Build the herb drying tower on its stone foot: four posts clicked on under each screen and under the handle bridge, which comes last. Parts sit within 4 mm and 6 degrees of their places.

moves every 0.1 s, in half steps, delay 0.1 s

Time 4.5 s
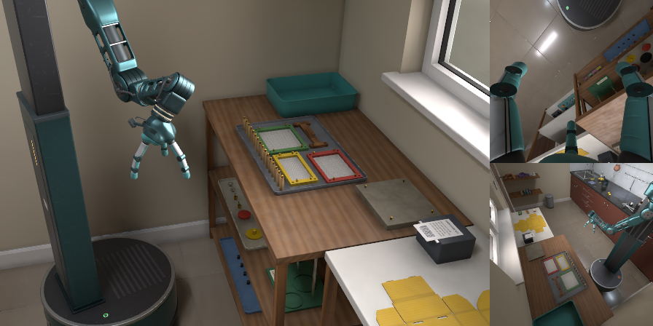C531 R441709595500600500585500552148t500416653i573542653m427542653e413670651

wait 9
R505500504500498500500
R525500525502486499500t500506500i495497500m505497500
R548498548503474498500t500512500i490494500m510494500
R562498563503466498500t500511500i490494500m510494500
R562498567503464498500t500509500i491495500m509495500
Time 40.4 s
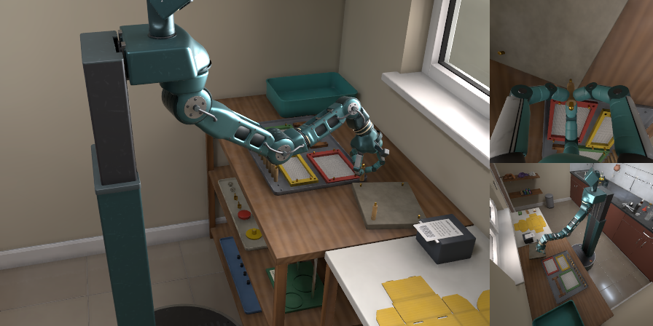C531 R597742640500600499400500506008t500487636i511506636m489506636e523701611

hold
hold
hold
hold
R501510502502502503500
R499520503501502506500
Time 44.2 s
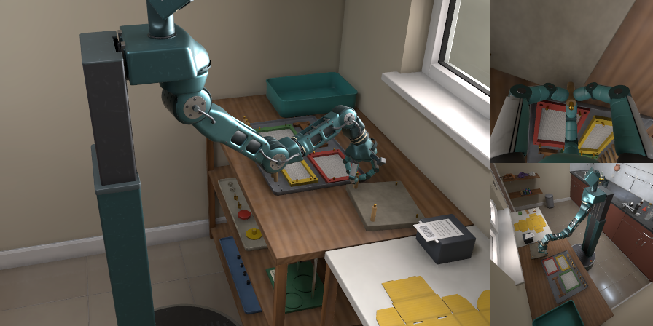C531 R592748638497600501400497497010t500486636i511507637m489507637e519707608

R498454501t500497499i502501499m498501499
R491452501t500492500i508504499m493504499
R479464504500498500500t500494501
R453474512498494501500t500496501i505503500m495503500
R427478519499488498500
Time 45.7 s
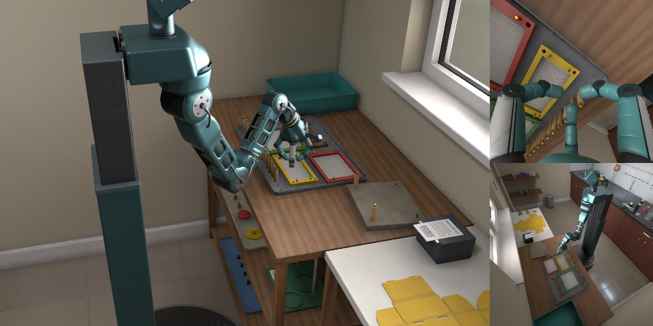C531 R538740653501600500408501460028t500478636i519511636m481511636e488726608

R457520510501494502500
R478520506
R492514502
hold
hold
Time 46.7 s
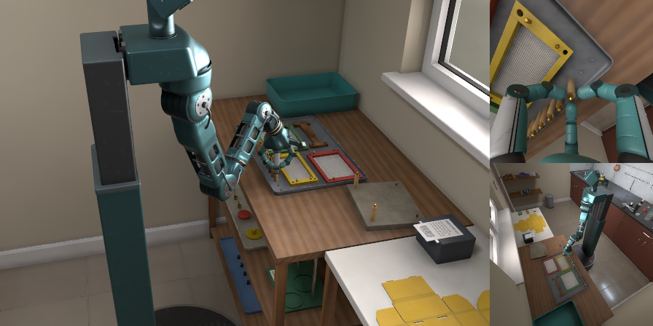C531 R527750655500600500411500455020t500483636i516509636m484509636e481729603

R500518500t500503500i496498500m504498500
R500506500t500504500i496498500m504498500
Rt500504500i496498500m504498500
R500498500t500502500i496498500m502499500
R500488500t500500498i498499498m502499498
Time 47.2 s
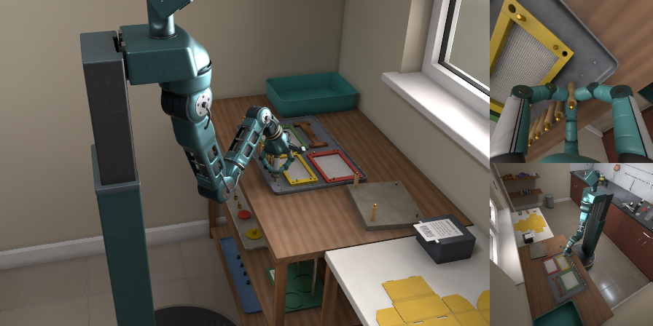C531 R527753656500600500411500455011t500487637i512507637m488507637e479730601

R502474499t500502497i495497496m505497496
R510460494t500504496i493496494m507496495
R523452488500502500500
R546462476501504497500i494497496
R569476463502508496500m505497496
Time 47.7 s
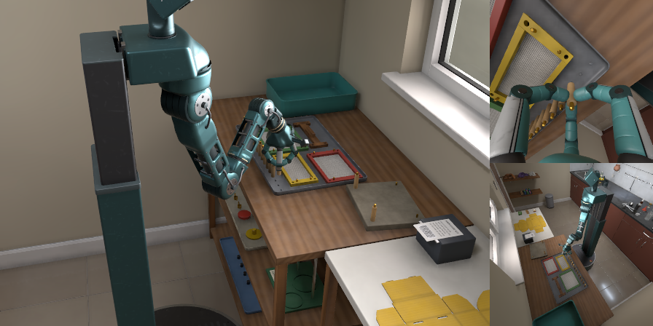C531 R531745654501600500410501456009t500487635i511506636m489506636e482728604

R586488452502510496500
R595492449501512494500
R599496447502514492500
R599496444502516492500
R598496445502516492500
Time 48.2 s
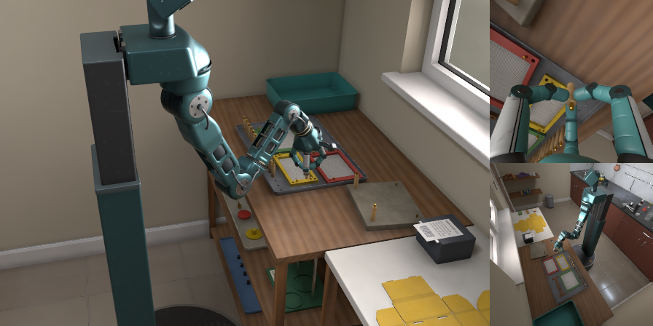C531 R554742641505600502406506466009t500487635i511506636m489507635e492726602

R599496447503516489500
R599496447503518489500
R599496447503518489500
R599496447501518490500
R598496445501518490500
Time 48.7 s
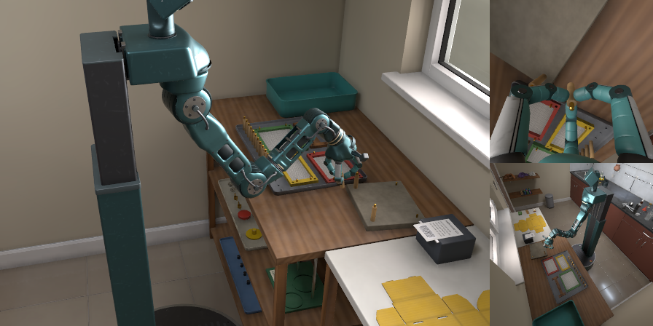C531 R581741626514599503403514481009t500487635i511506636m489507635e504722598

R597494448501518490500
R597496448502516487500
R599496447500516488500
R599496447501516490500
R598496449501514490500
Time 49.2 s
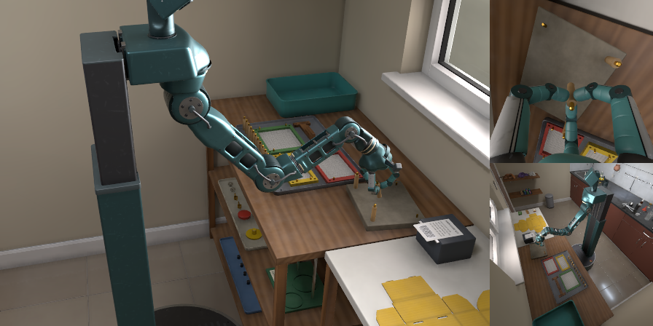C531 R607740611522598500403522496009t500487635i511506636m489507635e517714594

R593498450499512491500
R583502456499510494500
R568506465500506496500
R545514477500504496500
R526518489
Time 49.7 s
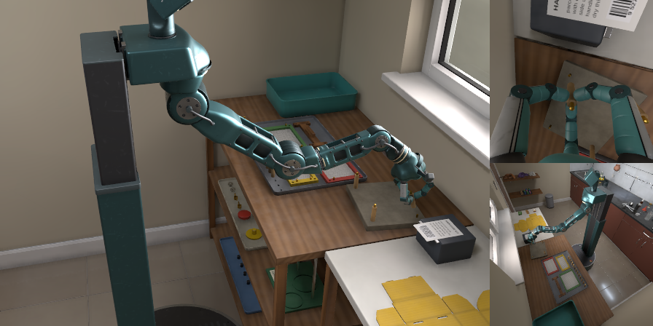C531 R628741599526596498404527505009t500487635i511506636m489507635e531701590

R511514495
hold
hold
hold
Rt500503499i494496496m505496497
hold
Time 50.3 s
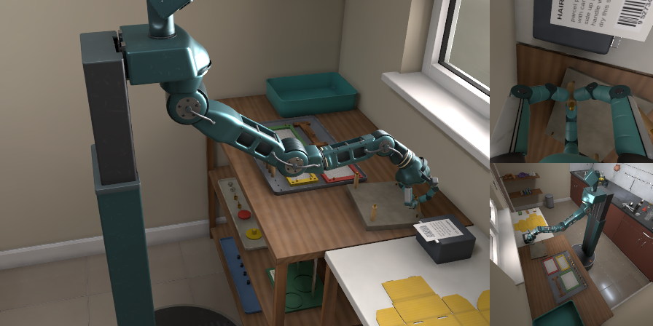C531 R630743598528596498404528506009t500487635i511506636m489507635e533698590

R499500503
Ri495496495m505496496
hold
hold
R500508500i495496496m505496496
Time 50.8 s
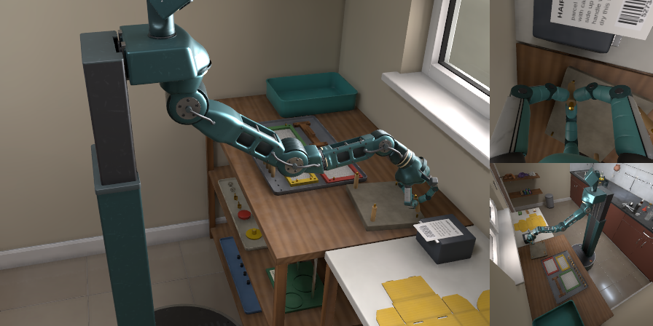C531 R630743598528596498404528506009t500487636i511506635m489507635e533698590

R500518500i495496497m504496497
R500522500t500502499i496496497m504496497
R502516499i496496497m504496497
R502508499i496496497m504496497
Ri496496497m503496497
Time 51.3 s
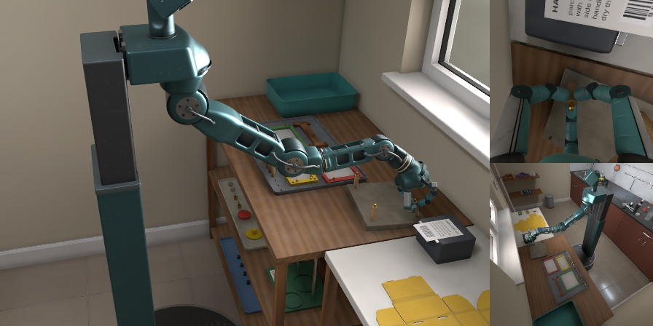C531 R631747598527596498404528505009t500487636i511507636m489507635e533698590

R503500501i496497497m503496497
R507500500i496497497m503496497
R509502499i496497497m503496497
R509502499i496497497m503496497
R509506499i496496497m503496497
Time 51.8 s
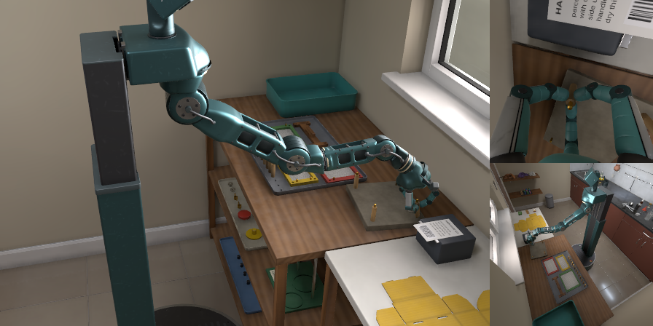C531 R632747598527596498404527506010t500487636i511507635m488507635e534697590

R509506499i496497497m503496497
Ri496497498m503496498
Ri497497498m503496498
Rt500504497i497497498m503496498
Ri497496497m503496497
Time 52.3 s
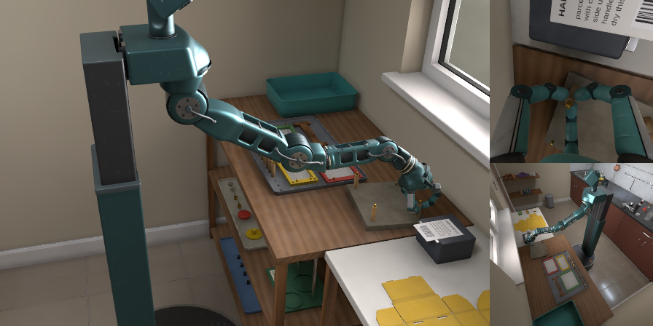C531 R633748598527596498404528506011t500486637i512507636m488507635e535694590

R500502500t500505496i494495496m506494496
R503504501t500512491i487491489m513490489
R503506501t500518485i479486480m521486480
R503508501t500519483i477485477m523485477
R504510500t500518484i477485477m523485477
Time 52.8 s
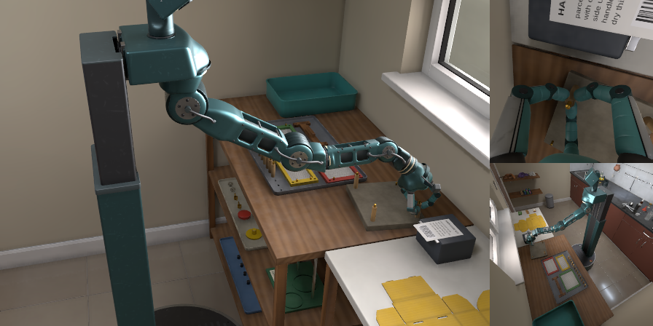C531 R633748598527596498404527506010t500488636i512507635m488507635e536694590

R506516499i477485477m523485477
R506522499i477485478m523485478
R507528500i477485478m523485478
R509534499i477485479m523485479
R511536498
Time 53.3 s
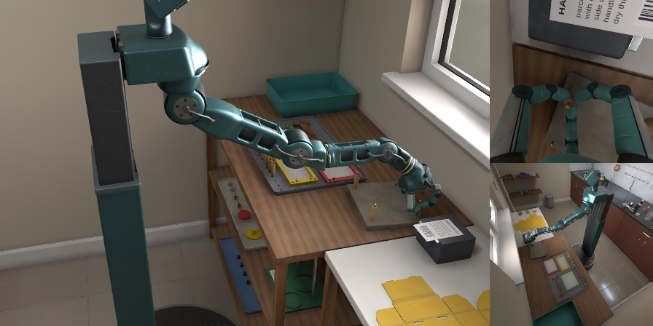C531 R633749598528596498404528506010t500488636i512507634m488507634e537692590

hold
hold
R510530501
R507518500
R503508501
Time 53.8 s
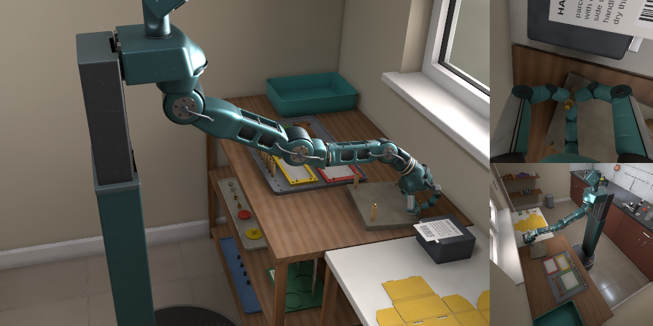C531 R633749598528596498404528506010t500488635i512507634m488507633e538690590

R503506501
hold
hold
R504504500t500517486i478487481m522487481
R503500501t500513489i481489485m519489485
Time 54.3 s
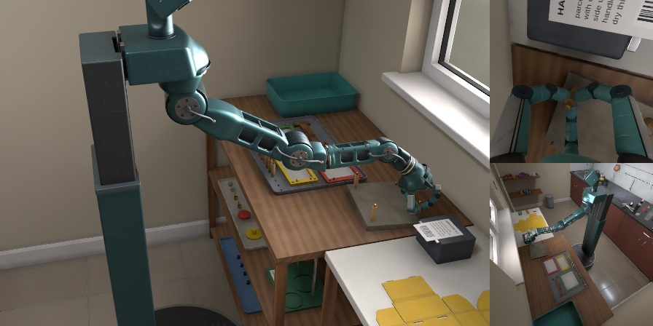C531 R633749598527596498404527506010t500488636i512507634m488507634e536693590

R503496501t500510492i485492490m515492490
R503494501t500508494i488493493m512493493
R503494501501500497500t500506495i490494494m510494494
Rt500506495i492495494m508495494
Rt500505496i493496495m507496495
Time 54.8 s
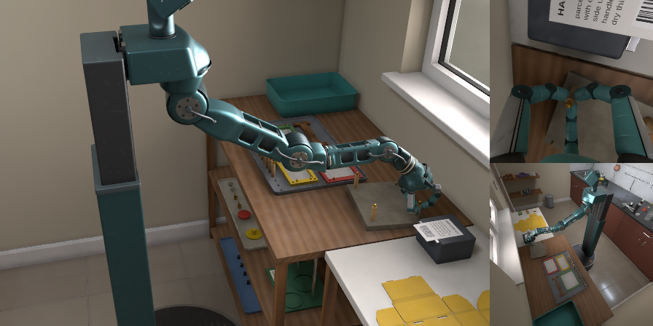C531 R633748598527596498404527506010t500487637i512507636m488507636e536694590

hold
Rt500503497i495497497m505497497
R503500501t500501499i498499499m502499499
R501502502t500499500i501500500m499500500
Rt500499500i501501500m499501500
R501500502t500498500i502501500m498501500
R498480501t500498499i502501500m497502500
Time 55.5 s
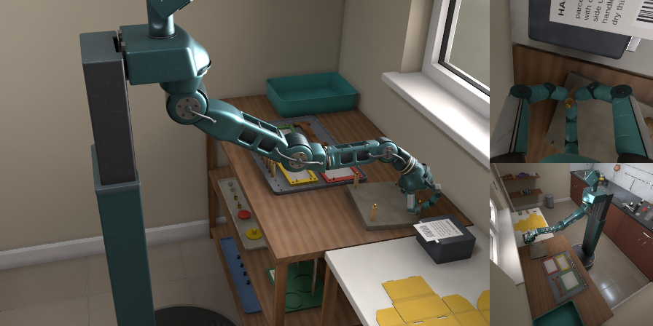C531 R633748598528596498404528506013t500485637i513507636m487507636e535694590

R495458503t500494499i505503500m495503500
R485454509t500493499i506504500m495503500
R470464516499498503500t500495500m496502501
R444476532500494504500
R424484544500492504500
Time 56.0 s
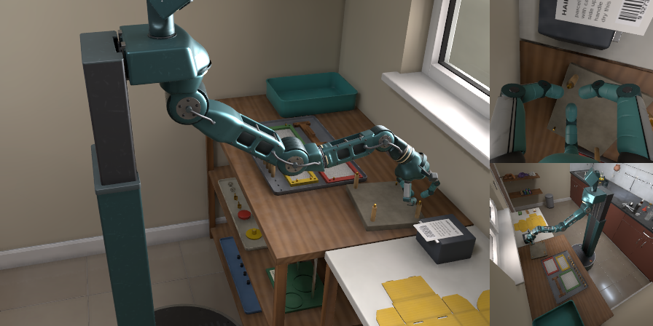C531 R629739601527596498404527505027t500478636i519511636m482510636e533698591

R410494553499490506500
R409498554500488507500
R407502555501488509500
R409504554501488509500
R409504554498486508500
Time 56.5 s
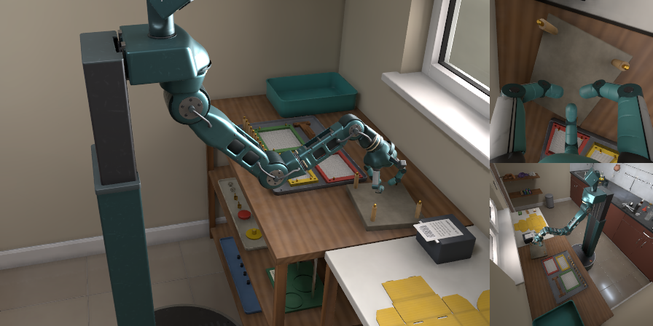C531 R605738615523597501403523495028t500478637i520511636m481511636e519712595

R408502556498484508500
R408502556499484510500
R409504554499484510500
R409504554497484511500
R410504555497484511500
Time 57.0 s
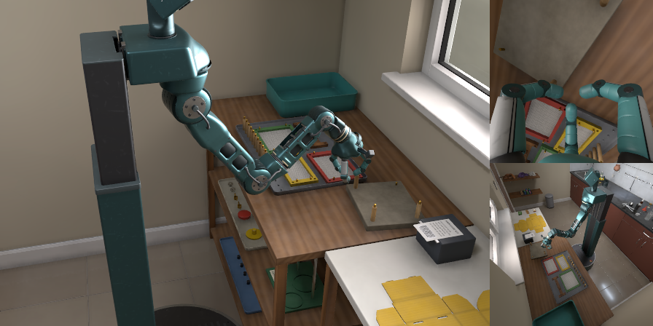C531 R581739629516599502403516481028t500478637i520511636m481511636e507720599

R410504555499484510500
R409504554499484510500
R409504554498486508500
R410502555498486508500
R409504554496486509500
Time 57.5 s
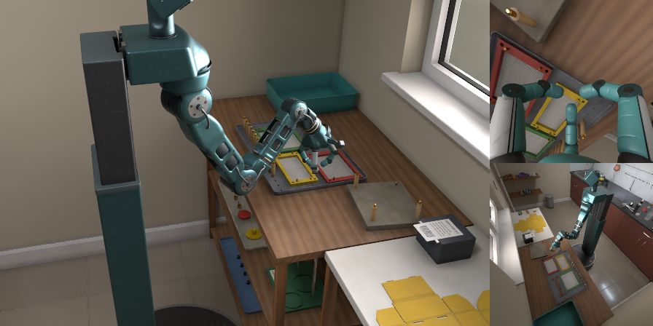C531 R557740644508600502406508468028t500478637i520511636m481511636e496724604

R409504554498486508500
R410504553497488507500
R414506551497490507500
R425508546499492506500
R439512538500494504500
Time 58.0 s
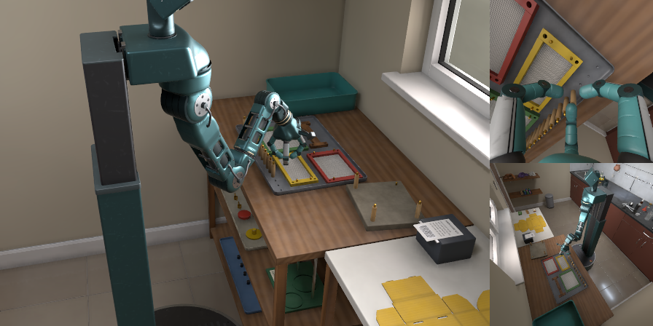C531 R533741658502600500410502457028t500478637i520511636m481511636e487725609

R459518525
R473522514499498503500
R489516505
R497504502500500500500
hold
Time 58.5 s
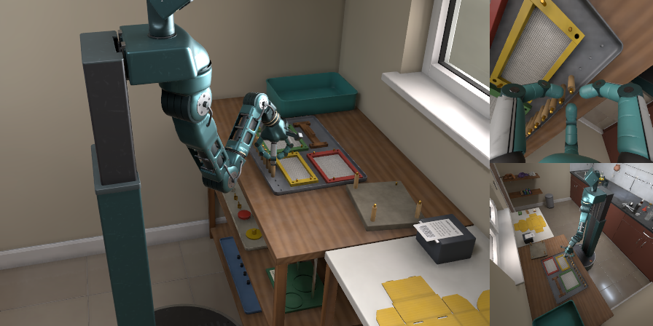C531 R525745663500600500411500455028t500478637i520511636m481511636e482727610

hold
R502500499
hold
hold
R502500499
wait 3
R499520498t500506500i496498501m504498500
R498540497
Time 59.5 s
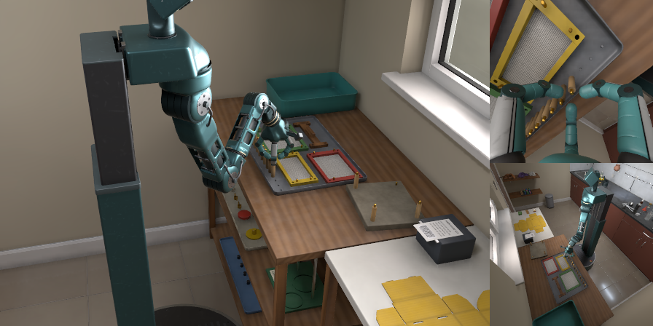C531 R525745663500600500410500455028t500478637i520511636m481511636e482727610

R497544499t500506500i496498500m504497500
R498534501t500504500i495497500m504497500
R500518500t500504500i495497500m504497500
Rt500504500m504497500
Rt500504500i495497500m505497500
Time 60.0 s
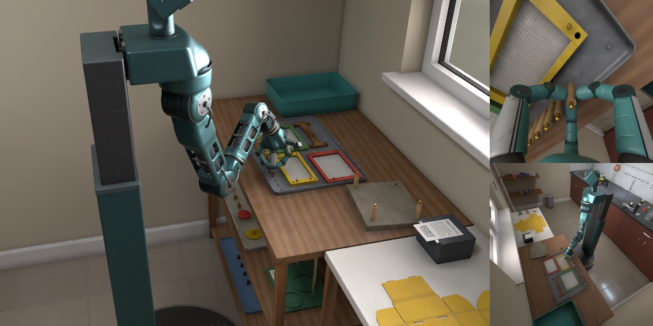C531 R525753663500600500410500455014t500486637i514508637m487507637e480729606

R500498500t500500499i498499499m502499499
R500488500t500502497i495497496m504498496
R500478500t500504496i493496494m506496494
R500482500i493496494
hold
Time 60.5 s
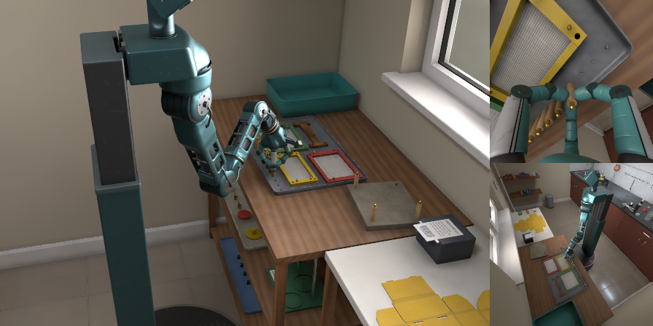C531 R525751663500600500411500455010t500487636i512507637m489506636e480728607

hold
hold
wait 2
R498498501
hold
hold
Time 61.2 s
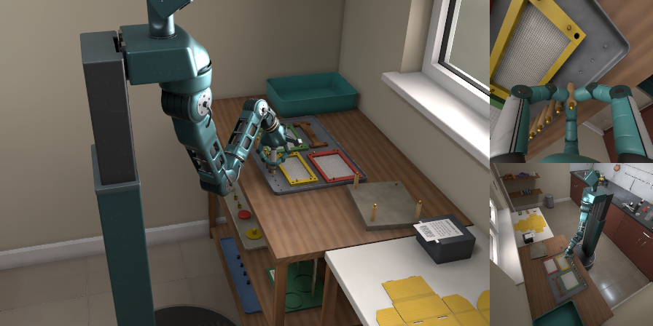C531 R525750663500600500411500455009t500487636i511507636m489506636e480728607

hold
R512478497
R527456495
R549454491501504497500
R569468486501506497500
R587474482502506496500
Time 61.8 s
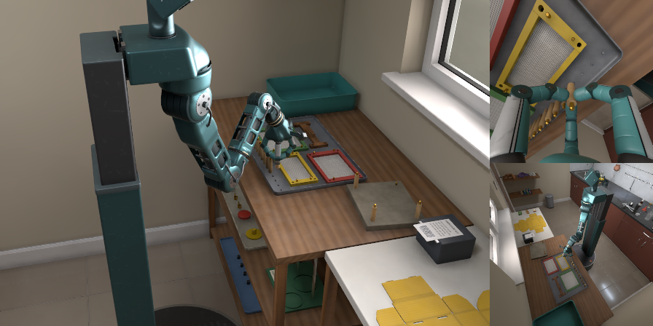C531 R530743662501600500410501456009t500487636i511507636m489506636e485726610

R599472482503508493500
R603472481503510493500
R602472479502512492500
R602472479504512491500
R601472480504512491500
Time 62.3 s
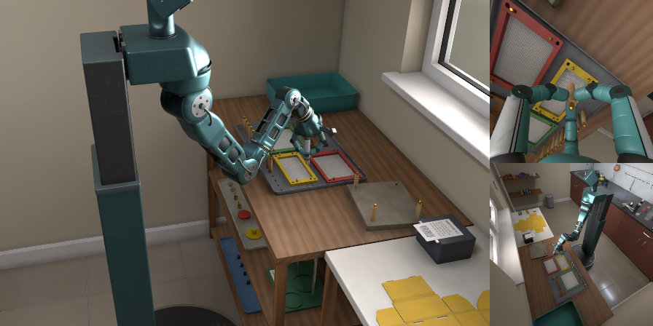C531 R556736656506600502407506464009t500487636i511507636m489506636e498720612

R602472479504512491500
R602472479503512489500
R601474480503514489500
R601474480503514489500
R601472480502512492500
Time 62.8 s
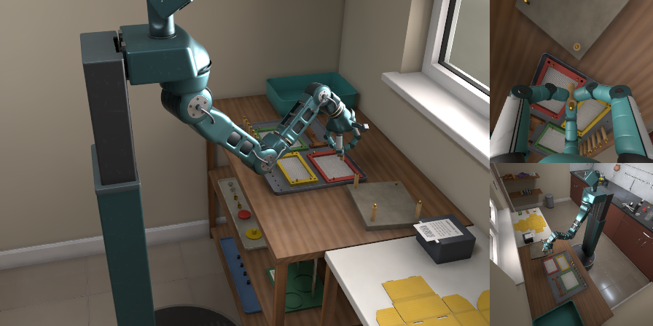C531 R583729651514599503404514475009t500487636i511507636m489506636e513710613

R602470479502512492500
R603472481502510492500
R601474480502510492500
R591476484502508492500
R578478485500506493500i495496496m506495495
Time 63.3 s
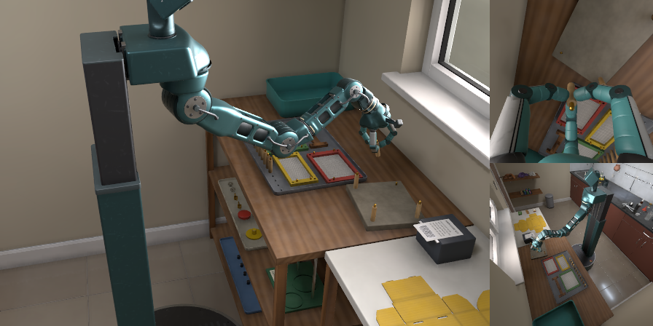C531 R610722645520598503403521485009t500487636i511507636m489506636e528695613

R561482488501504494500i495496496m506495495
R545486493m506495496
R524494497501502497500i495496496m505495496
R509496499
Ri495496496m505495496
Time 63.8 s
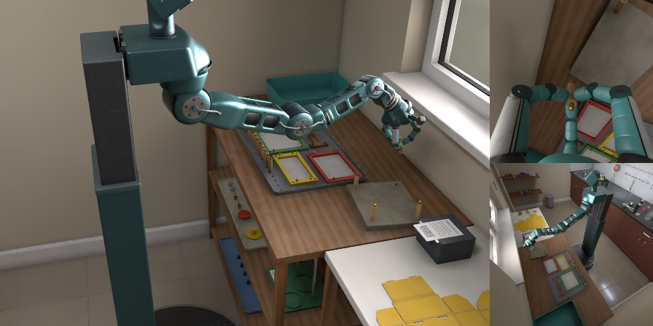C531 R625718642524597502403524489009t500487636i511507636m489506636e536681612

Ri495496496m505495496
Ri495496496m505495496
Ri495496496m505495496
R500504500i495496496m505495496
R498516501i495496496m505495495e500516500
R498532501i495496496m505495495e500534500
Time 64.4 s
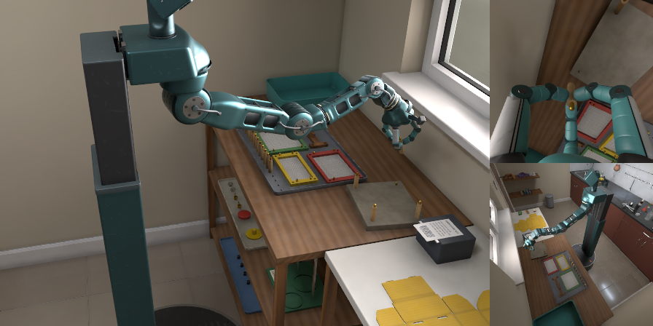C531 R625718642524597502404524489009t500487636i511507636m489506636e536681612

R500546500i495496496m505495496e500546500
R502554499i495496496m505495496e499548498
R500552500i495496496m505495496e499546498
R500544500i495496496m505495496e500542500
R500542500i495496496m505495496e500544500
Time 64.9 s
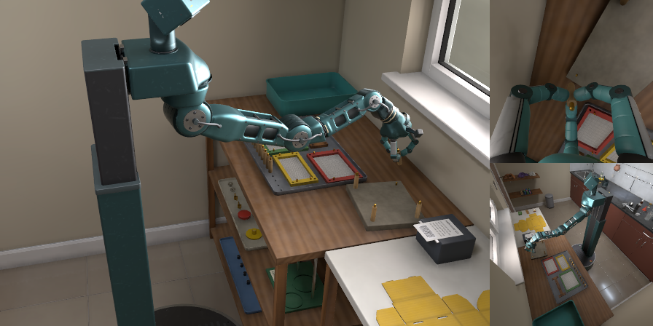C531 R625730642524597502404524489009t500487636i511507636m489506636e535692612

R500544500i495496496m505495496e500546500
R500544500i495496496m505495496e500546500
R500538500i495496496m505495496e500544500
R500528500i495496496m505495496e502536499
Ri495496496m505495495
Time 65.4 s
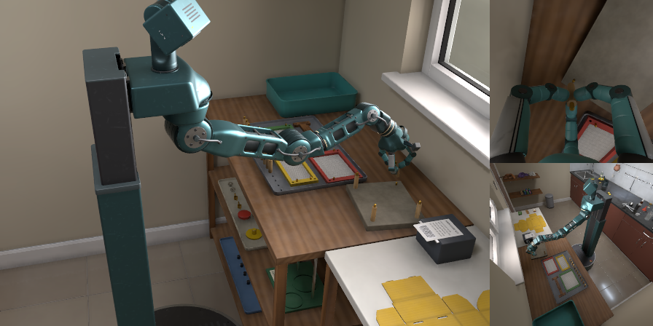C531 R625741642524597502404524489009t500487636i511507636m489506636e535704612

Ri495496496m505495495
Ri495496496m505495496
Ri495496496m505495496
Ri495496496m505495496
R500504500i495496497m505495496
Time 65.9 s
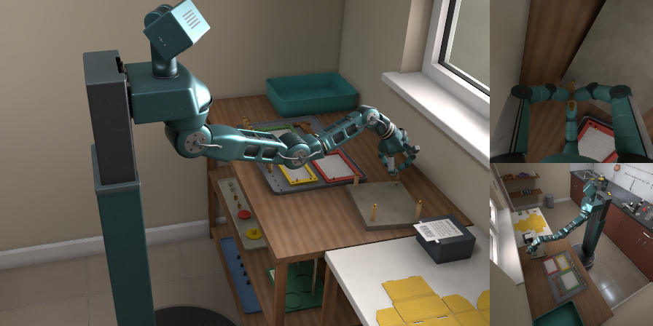C531 R625743642524597502404524489009t500487636i511507636m489506636e536706612

R500514500t500503498i496496497m505495496
R500524500i496496497m504495496
R500524500i496496497m504496496
R500518500i496496497m504496496
R500510500i496496498m504496497
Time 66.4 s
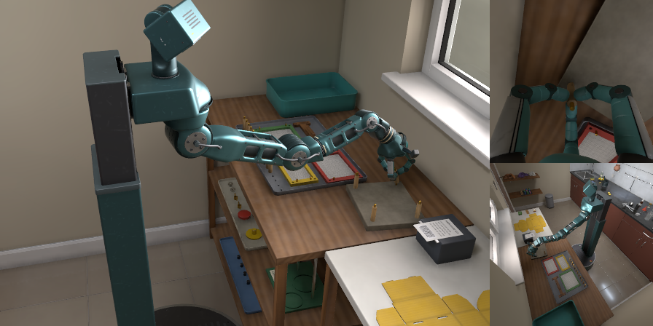C531 R625747642524597502404524489009t500487636i511507636m489506635e535707612

Ri496496497m504496497
R503502501t500502499i496496497m504496497
R506502501i496496497m504496497
R508502502i497497497m504496497
R510504501i497497497m504496497
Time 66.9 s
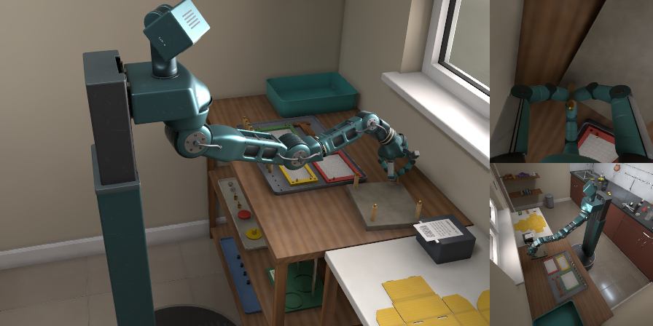C531 R626747643524597502404524489010t500487636i511507636m489506635e535706612

R510506501t500503498i497497498m504496497
R507508500i497496498m504496497
Ri497496498m504496497
Ri496496498m504496497
Ri497496498m504496497
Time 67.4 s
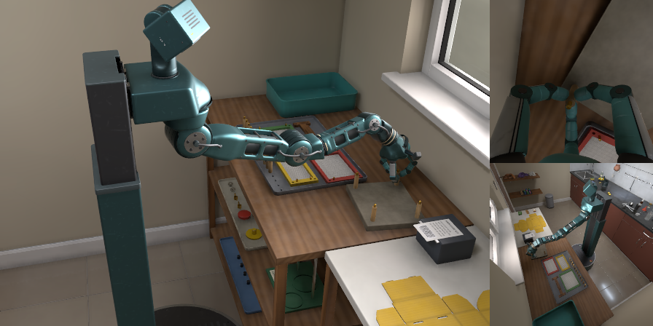C531 R627748643524597502404524489010t500487636i512507636m489506636e537703612

Ri497496498m504496497
Rt500505496i494495496m506494495
R503504501t500511492i486490489m513490489
R506506501t500518486i479486480m521486479
R506508501t500519484i477485477m523485476
R506510501i477485477m523485476
R506516501i476485478m523485477
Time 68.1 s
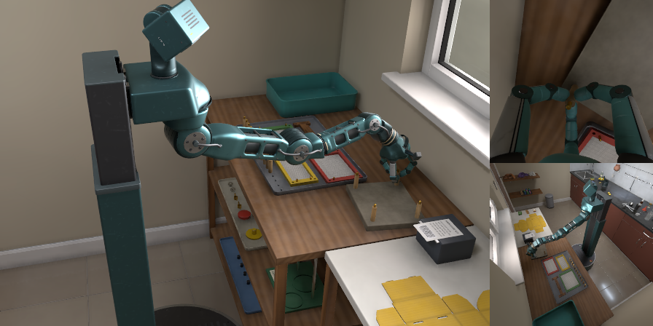C531 R627749643524597502404524489010t500488636i512507635m489507635e537702612

R508522502i476485478m523485477
R508530502i476485478m523485477
R510534501i476485478m523485477
R510534501
R513534502
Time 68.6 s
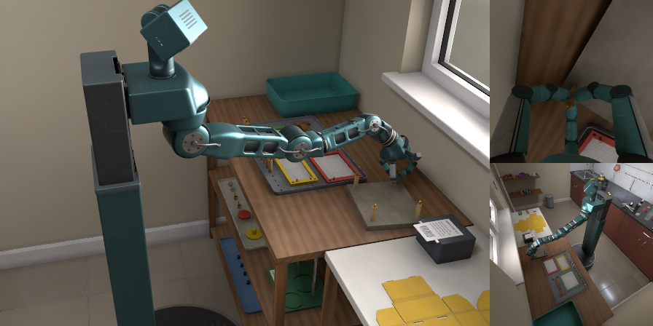C531 R628749643525597502404525489010t500488636i512507634m488507634e538700613

hold
R510530501
R507520500
R506510501
R506506501
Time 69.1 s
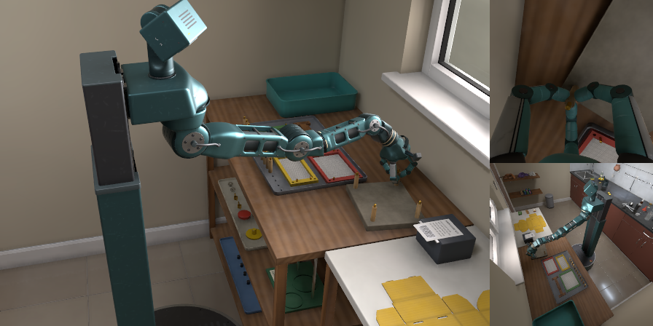C531 R628749643524597502404524489010t500488635i512507634m488507634e538700613

hold
R506508501
hold
Rt500517486i477487480m523487480
R504504500t500513489i481489485m519489485
R503500501t500510492i485491489m515491489
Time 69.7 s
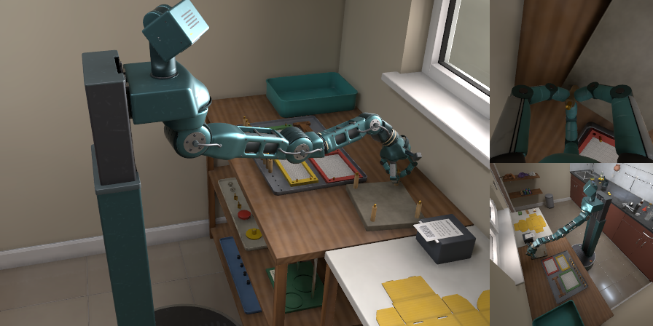C531 R627749643524597502403524489010t500488636i512507635m489507635e537701612

R503498501t500508494i488493492m512493492
R503496501t500506495i490494494m510494494
Rt500506496i491495495m508495495
R503496501t500505496i492495495m507496495
Ri493496496m507496496
Rt500504497m506496496
Rt500503497i495497497m504497497
R503500501t500501499i498499499m502499499
R503502501t500499500i501500500m499500500
Rt500499500i501501500m499501500
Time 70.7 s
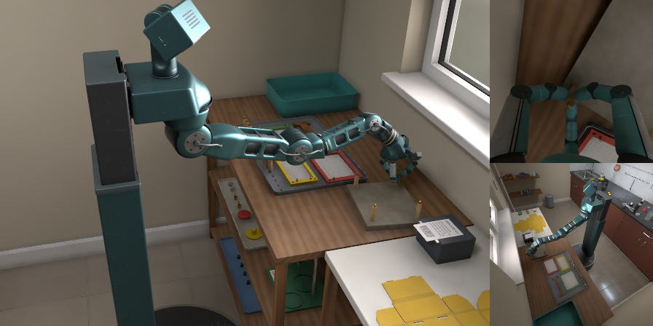C531 R627749643524597502404524489011t500486637i512507636m489507636e537702612

R501500502t500498500i502501500m498501500
R498480501t500497500i502501500m498501500
R493458504t500494500i505503500m495503500
R476444515501500502500t500494499i506503500m494503500
R458442528500498504500t500495500m495503501
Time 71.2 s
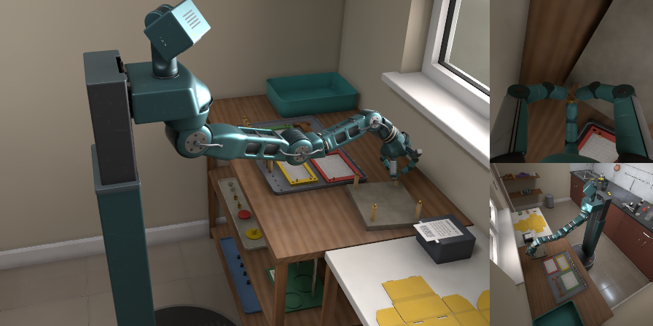C531 R627745643524597502404524489018t500482637i515509636m486508636e537703613

R441442538499498506500
R432440546497500507500t500499500
R427442549498500508500
R427442549499500510500
R426444548498500513500
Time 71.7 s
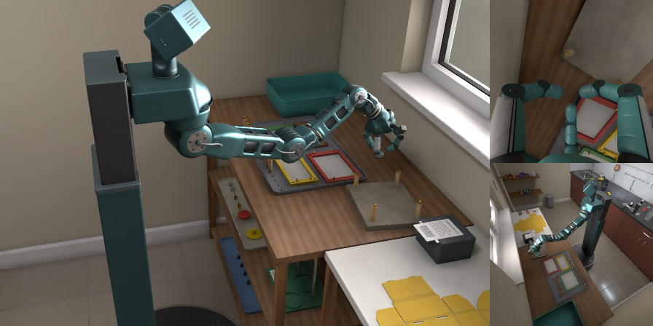C531 R612729654520598502403520488028t500478636i520511636m481511636e532705620

R426444548498498513500
R427442549497498511500
R427444549497500511500
R425442550497500511500
R426444548499498510500
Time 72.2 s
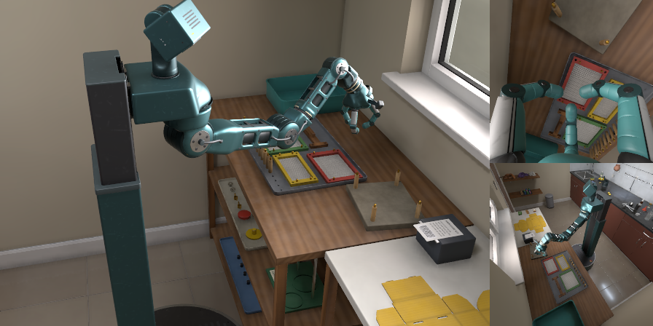C531 R592714667511599501401511487028t500478636i520511636m481511636e528698630

R427444549499498510500
R429446548499500510500
R433452544498500508500
R441462538499500506500
R458476528500500504500
